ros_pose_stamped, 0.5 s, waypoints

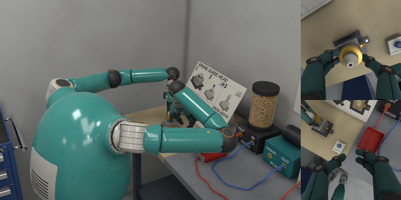R 432 -138 1033, 41 10 -91, 24 -97 0, 22, tips 0 -20 145, 12 19 146, -12 19 146. L 561 64 942, 0 0 -100, -71 -71 0, 48, tips 0 34 145, 12 -32 147, -12 -31 147. Base. Camera -679 -1024 1868, 63 63 -45, 71 -70 1
right_pose: {position: {x: 0.4324, y: -0.1384, z: 1.0325}, orientation: {x: -0.969, y: -0.119, z: -0.216, w: 0.026}}
right_gripper: {position: 0.0223}
right_thumb: {thumb_x: 0.0000, thumb_y: -0.0204, thumb_z: 0.1454}
right_index: {index_x: 0.0115, index_y: 0.0190, index_z: 0.1464}
right_middle: {middle_x: -0.0115, middle_y: 0.0190, middle_z: 0.1464}
left_pose: {position: {x: 0.5613, y: 0.0642, z: 0.9417}, orientation: {x: -0.924, y: 0.383, z: 0.000, w: 0.000}}
left_gripper: {position: 0.0482}
left_thumb: {thumb_x: 0.0000, thumb_y: 0.0335, thumb_z: 0.1454}
left_index: {index_x: 0.0115, index_y: -0.0320, index_z: 0.1467}
left_middle: {middle_x: -0.0115, middle_y: -0.0314, middle_z: 0.1465}
base: {forward: 0.0000, left: 0.0000, turn_left: 0.000}

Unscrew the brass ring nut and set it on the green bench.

right_pose: {position: {x: 0.4326, y: -0.1386, z: 1.0324}, orientation: {x: -0.969, y: -0.119, z: -0.216, w: 0.026}}
right_gripper: {position: 0.0233}
right_thumb: {thumb_x: 0.0000, thumb_y: -0.0207, thumb_z: 0.1455}
right_index: {index_x: 0.0115, index_y: 0.0198, index_z: 0.1465}
right_middle: {middle_x: -0.0115, middle_y: 0.0198, middle_z: 0.1465}
left_pose: {position: {x: 0.5624, y: 0.0637, z: 0.9419}, orientation: {x: -0.996, y: -0.092, z: -0.002, w: 0.001}}
left_gripper: {position: 0.0327}
left_thumb: {thumb_x: 0.0000, thumb_y: 0.0264, thumb_z: 0.1444}
left_index: {index_x: 0.0115, index_y: -0.0261, index_z: 0.1458}
left_middle: {middle_x: -0.0115, middle_y: -0.0265, middle_z: 0.1455}
base: {forward: -0.0002, left: -0.0001, turn_left: 0.000}
